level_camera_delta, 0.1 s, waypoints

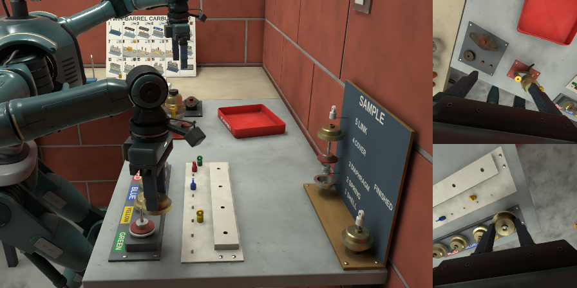R -110 395 644, 1 100 1, -14 1 -99, 41. L -119 299 1333, 0 100 0, 30 0 -96, 110. Base. Camera 504, 0 41 91, 100 0 0

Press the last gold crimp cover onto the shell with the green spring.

R481503504501500501491 L500500500 B500500500
